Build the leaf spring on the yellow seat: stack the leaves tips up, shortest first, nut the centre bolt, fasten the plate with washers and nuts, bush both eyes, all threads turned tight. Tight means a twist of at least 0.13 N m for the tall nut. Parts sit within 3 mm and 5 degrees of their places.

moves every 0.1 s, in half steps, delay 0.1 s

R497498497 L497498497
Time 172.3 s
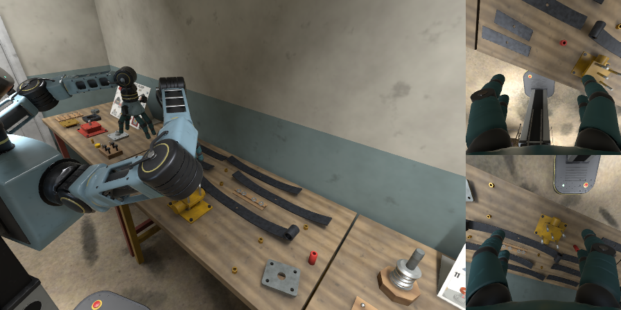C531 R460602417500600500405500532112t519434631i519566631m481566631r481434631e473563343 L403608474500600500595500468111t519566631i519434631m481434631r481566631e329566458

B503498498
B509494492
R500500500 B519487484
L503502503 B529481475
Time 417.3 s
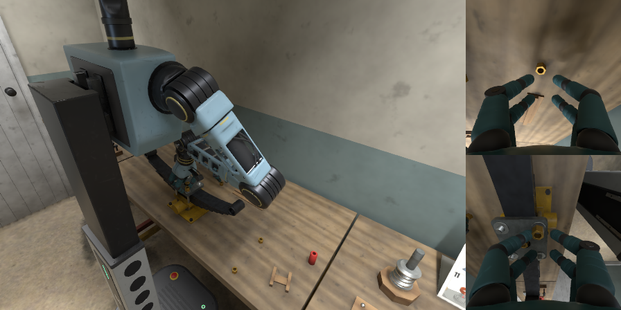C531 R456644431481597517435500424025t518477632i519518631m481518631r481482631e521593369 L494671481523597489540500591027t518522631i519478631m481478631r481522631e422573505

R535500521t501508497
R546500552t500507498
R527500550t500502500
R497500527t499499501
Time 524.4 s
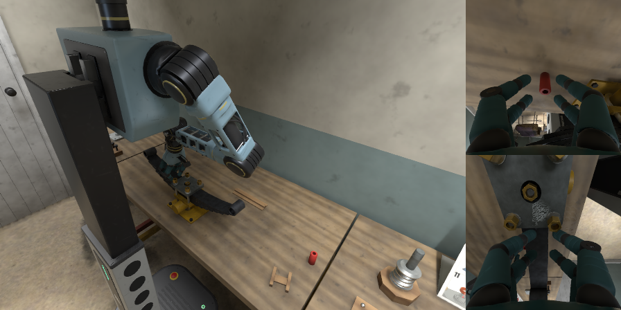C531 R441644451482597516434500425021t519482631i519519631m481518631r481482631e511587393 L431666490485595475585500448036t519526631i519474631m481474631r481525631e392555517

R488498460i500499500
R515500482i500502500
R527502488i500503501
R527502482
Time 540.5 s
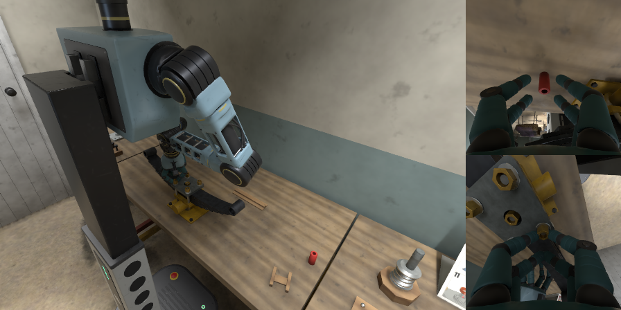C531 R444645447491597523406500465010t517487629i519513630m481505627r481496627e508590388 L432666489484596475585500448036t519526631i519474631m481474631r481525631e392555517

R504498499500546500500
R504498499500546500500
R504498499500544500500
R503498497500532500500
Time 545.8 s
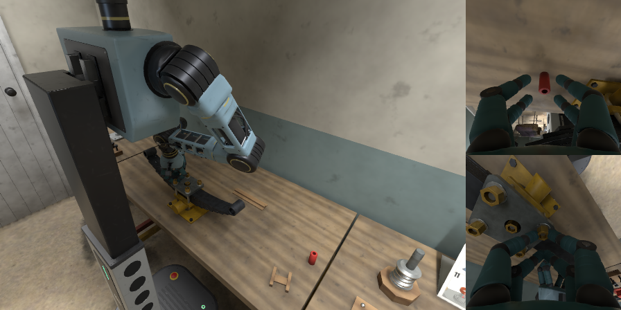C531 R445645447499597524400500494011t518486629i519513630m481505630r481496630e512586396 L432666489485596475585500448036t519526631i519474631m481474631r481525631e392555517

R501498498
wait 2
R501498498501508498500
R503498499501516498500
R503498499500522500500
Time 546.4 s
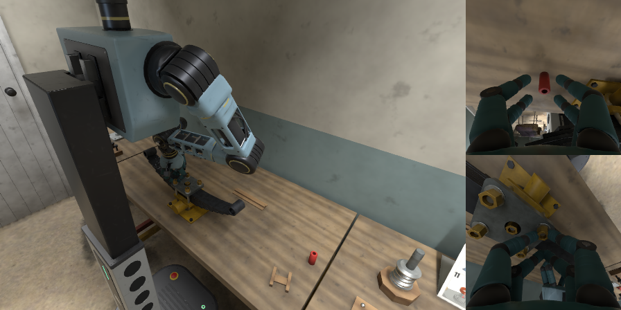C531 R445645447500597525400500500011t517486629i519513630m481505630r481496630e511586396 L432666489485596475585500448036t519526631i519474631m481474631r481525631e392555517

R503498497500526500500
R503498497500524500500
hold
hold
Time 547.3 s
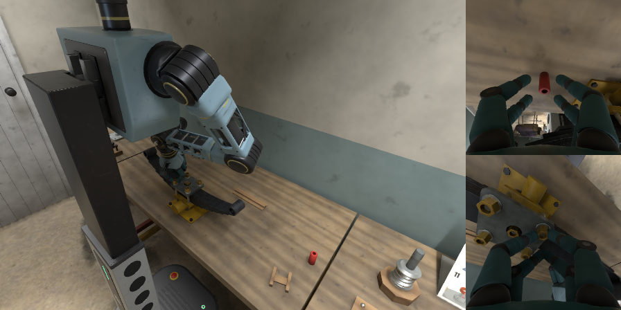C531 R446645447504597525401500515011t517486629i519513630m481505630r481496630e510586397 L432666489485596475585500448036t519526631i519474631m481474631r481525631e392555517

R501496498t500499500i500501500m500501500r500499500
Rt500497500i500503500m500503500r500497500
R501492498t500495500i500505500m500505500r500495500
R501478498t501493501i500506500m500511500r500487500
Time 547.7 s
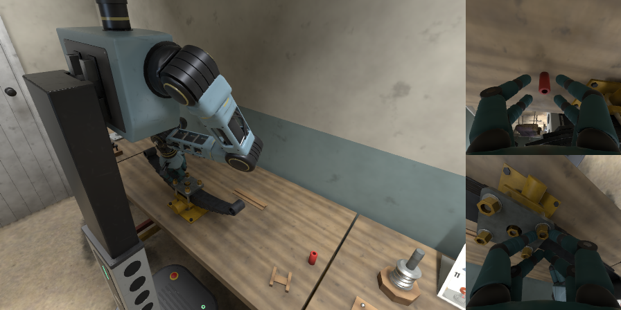C531 R446645447504597525401500515015t517484630i519515630m481507631r481494631e511586398 L432666489485596475585500448036t519526631i519474631m481474631r481525631e392555517

R501462498500498500500t501495501
R504462501500488500500t501500501i500501500m500508500
R507472505500474500500
R506486506500462500500m500502500
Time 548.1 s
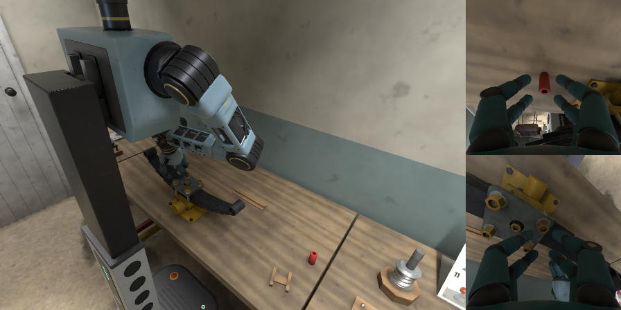C531 R446640447504597525401500514026t518478631i519521631m481517631r481483631e512585399 L432666489485596475585500448036t519526631i519474631m481474631r481525631e392555517

R505494504500454500500
R505496504500450500500
R505496504500450500500i500500501
R507496505500450500500
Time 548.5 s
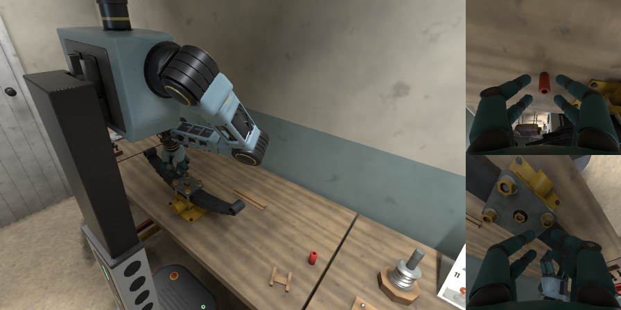C531 R447639449498597525400500491023t518480631i519519630m481519631r481481631e516582400 L432666490484596475585500448036t519526631i519474631m481474631r481525631e392555517

R507498505500448500500e530468519
R508498507500448500500e529466521
R508498507500448500500
R508498507500448500500
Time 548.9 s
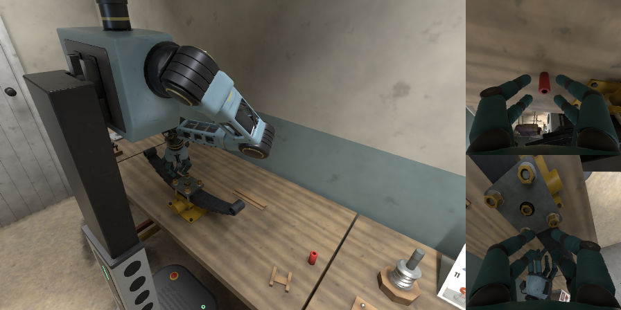C531 R447639450492597524406501467023t518480631i519520631m481519631r481481631e520577403 L432666489485596475585500448036t519526631i519474631m481474631r481525631e392555517

R506498506500448500500
R506498506500450500500
R508498507500450500500
R508498507499450502500
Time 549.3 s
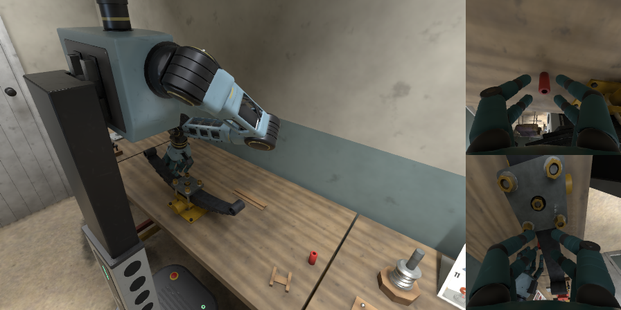C531 R449638451485597520421501438023t518480631i519520631m481519631r481481631e524572406 L432666489484596475585500448036t519526631i519474631m481474631r481525631e392555517

R508498507499448502500
R506496508500448500500e512466525
R506498508500448500500
R506498508500448500500
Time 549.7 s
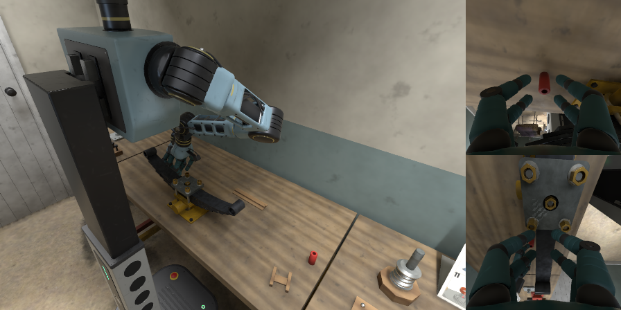C531 R450638452480597515439500421023t518480631i519520631m481519631r481481631e526568408 L432666489484596475585500448036t519526631i519474631m481474631r481525631e392555517

R506498508500450500500
R508496507500450500500
R506496506500452500500
R505498504500460500500
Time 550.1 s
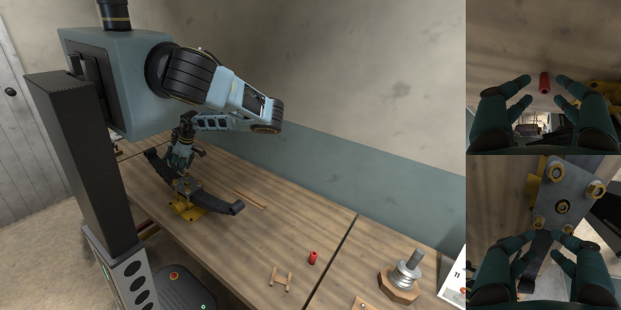C531 R451638454477597508467500406023t518480631i519520631m481519631r481481631e527563412 L432666490484596475585500448036t519526631i519474631m481474631r481525631e392555517

R503498503500470500500
R502498501500482500500
hold
hold
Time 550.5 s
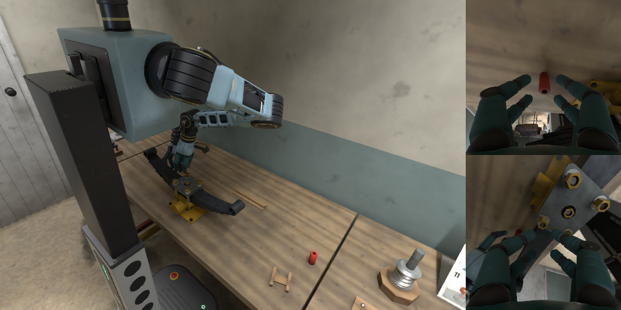C531 R451638455476597504485500401023t518480631i519520631m481519631r481481631e526561415 L432666490484596475585500448036t519526631i519474631m481474631r481525631e392555517

hold
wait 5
R499504497500496500500
R499508496500488500500
R498514495500482500500
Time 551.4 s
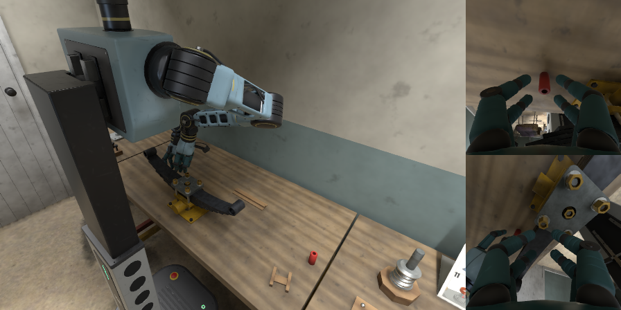C531 R451637455476597503487500401023t518480631i519520631m481519631r481481631e526561415 L432666489485596475585500448036t519526631i519474631m481474631r481525631e392555517

R498516495500478500500
R498520495500480500500
R499526496
R499528496
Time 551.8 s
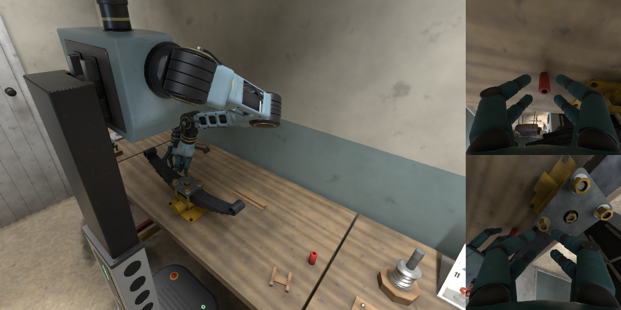C531 R451640455475597501496500400023t518480631i519520631m481519631r481481631e525561416 L432666489484596475585500448036t519526631i519474631m481474631r481525631e392555517

R501526496
R499518496
R501510498
Rt500504500i500494500m500495500r500505500
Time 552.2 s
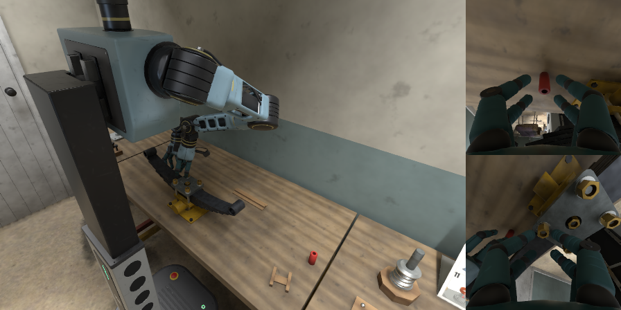C531 R451644455475597499500500400023t518480631i519520631m481519631r481481631e524563416 L432666489485596475585500448036t519526631i519474631m481474631r481525631e392555517

R501502498500498500500
Rt500504500i500494500
R499500496500500500500t500505500i500497500m500495500r500505500
Rt500502500i500499499
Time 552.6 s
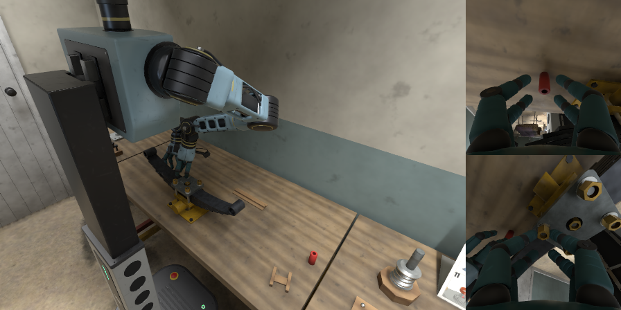C531 R451645455475597499501499400016t518484631i519516632m481515631r481485631e524563416 L432666489485596475585500448036t519526631i519474631m481474631r481525631e392555517

R499500497502500501500t500509496i500483493m500486494r500514494
Rt500519490i500469482m500473484r500527484
R499500497500500500500t501526485i500460472m500465475r500535475
Rm500471479r500529479
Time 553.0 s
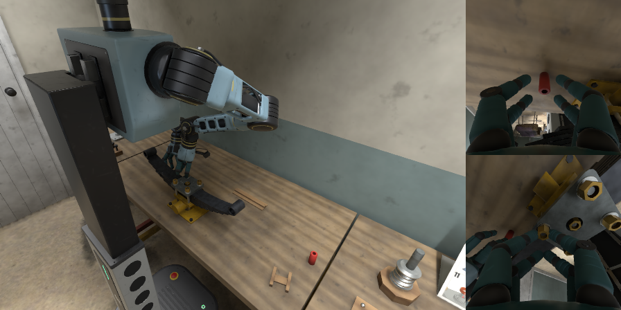C531 R451645455475597500501500400013t518486631i519514631m481507629r481492629e524563416 L432666490484596475585500448036t519526631i519474631m481474631r481525631e392555517

Rt500525486i500460473m500471479r500529479
R501498496
hold
R501498498502508501500
R500498500502522501500
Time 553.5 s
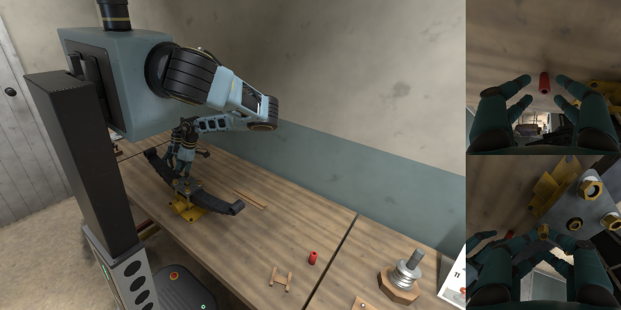C531 R451645455475597499501499400010t519487630i519513631m481505627r481495627e524563416 L432666490485596475585500448036t519526631i519474631m481474631r481525631e392555517

R501498503500536500500
R501498503501544498500
R501498503501548498500
R501498503501548498500
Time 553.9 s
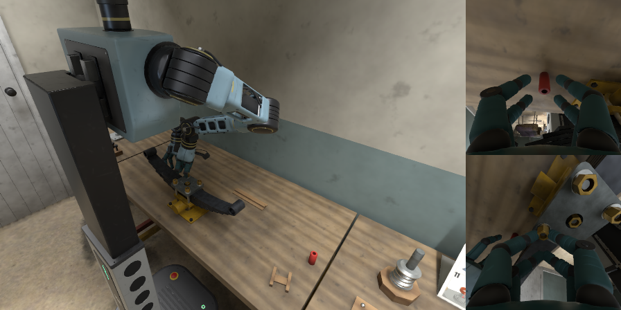C531 R451645455475597503486499401010t518487630i519513631m481505627r481495627e524565414 L432666489485596475585500448036t519526631i519474631m481474631r481525631e392555517

R501498503500548500500
R501498503502548501500
R501498503502540501500
R502498501502528501500
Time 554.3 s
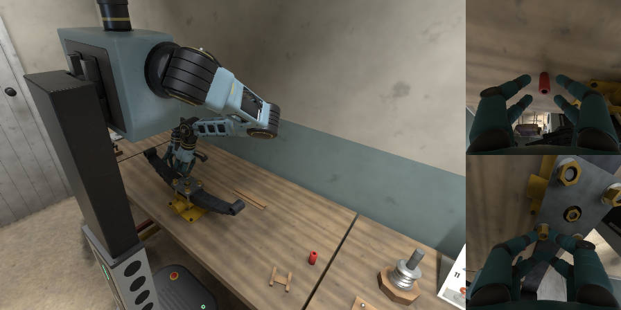C531 R451645456477597509461500408010t517487630i519513631m481505627r481495627e524568411 L432666490485596475585500448036t519526631i519474631m481474631r481525631e392555517

R500498500500514500500
hold
hold
hold
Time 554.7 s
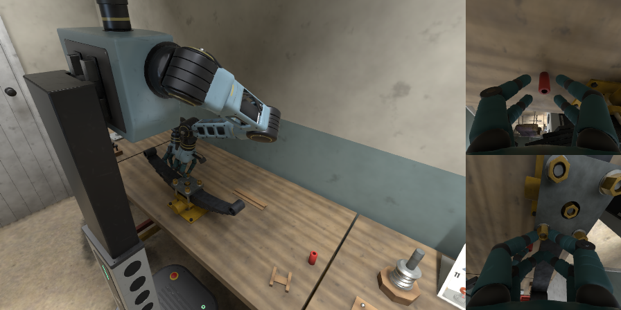C531 R452645457478597512451500413010t517487630i519513631m481505627r481495627e524569410 L432666489484596475585500448036t519526631i519474631m481474631r481525631e392555517

Rt501513494i500478489m500484491r500516491
R501496498t500499500i500499500m500499500r500500499
R501494498t500498500i500502500m500502500r500498500
Rt500496500i500504500m500504500r500496500
hold
R499494497r500498500
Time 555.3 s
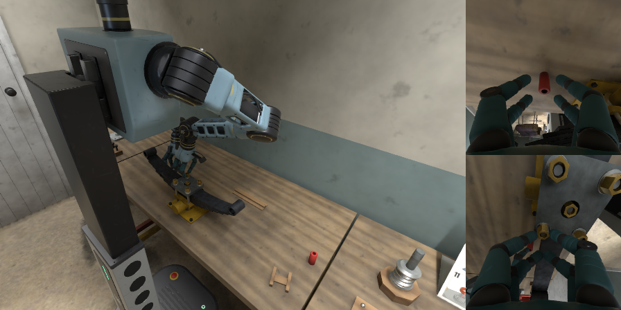C531 R452645457478597512450500413018t517483630i519517631m481508628r481492628e524569410 L432666489484596475585500448036t519526631i519474631m481474631r481525631e392555517

R499482497t500501500i500501500
R499468496t502503501i500498500m500507503r500494503
R502466488502492505500t502503500i500492498m500499501r500501501
R503474478505484510500t501501501i500498500m500506503r500495503
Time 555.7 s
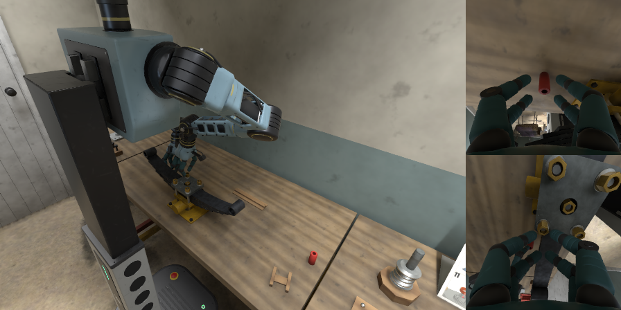C531 R452642457479597512450500413017t518484631i519517631m481511629r481489629e525568410 L432666489485596475585500448036t519526631i519474631m481474631r481525631e392555517

R507486468507476517500t500504499i500491497m500495499r500505499
R509494461507470522500t500500501i500502501m500504502r500496502
R509500455508466526500m500503501
R510502453508464526500r500495501e537478456
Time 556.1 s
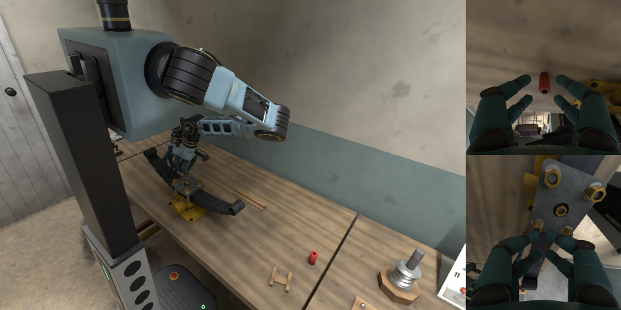C531 R452639452468594512462499408010t518486631i519512630m481512630r481488630e530566405 L432666489485596475585500448036t519526631i519474631m481474631r481525631e392555517

R509502456510466527500t500499500
R509502461509468524500
R507502468508474520500i500501500
R505502474506480515500
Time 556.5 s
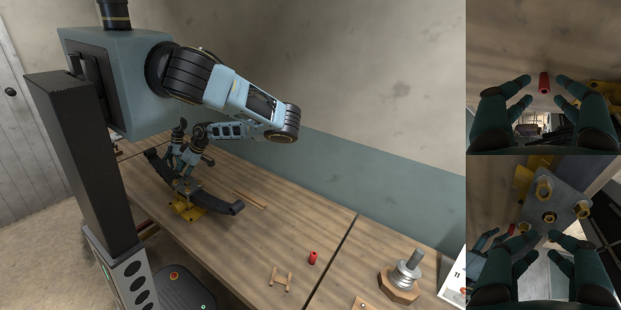C531 R454639445454588509480499402014t518484631i519515631m481515631r481485631e535563398 L432666489484596475585500448036t519526631i519474631m481474631r481525631e392555517

R503500484503488510500
hold
hold
hold
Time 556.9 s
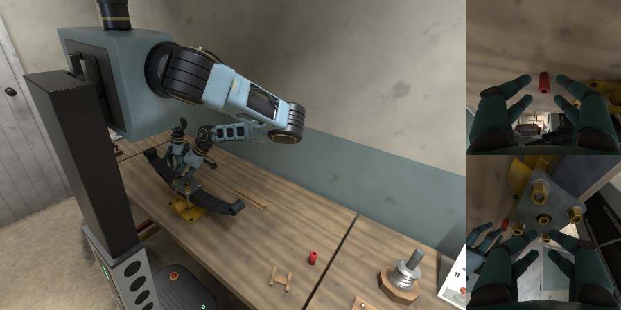C531 R454639443448585507487500401015t518484631i519515631m481515631r481484631e537562395 L432666489484596475585500448036t519526631i519474631m481474631r481525631e392555517

R499500497
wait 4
R499502496500486500500
R499504496500472500500
R500506494500460500500
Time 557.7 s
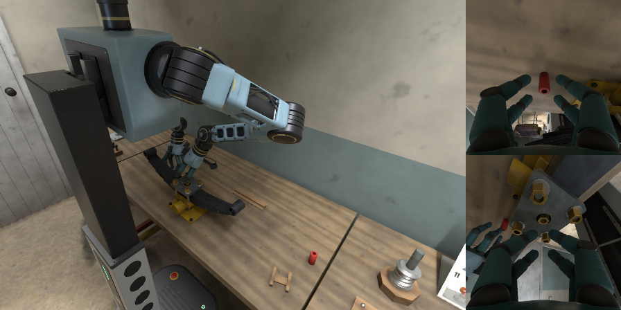C531 R454640443448585506488500401015t518484631i519515631m481515631r481484631e537562396 L432666489484596475585500448036t519526631i519474631m481474631r481525631e392555517

R499506496500456500500
R500506494500456500500
R500506494500456500500
R498506493500456500500
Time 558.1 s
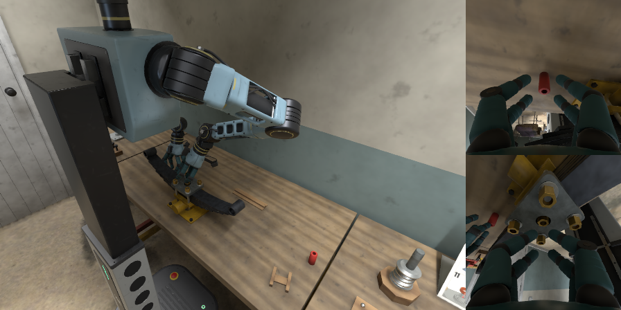C531 R454641442448585495511500401015t518484631i519515631m481515631r481484631e535561401 L432666489484596475585500448036t519526631i519474631m481474631r481525631e392555517

R500506494500456500500
R499506496500458500500
R501508496500460500500
R501514496500470500500
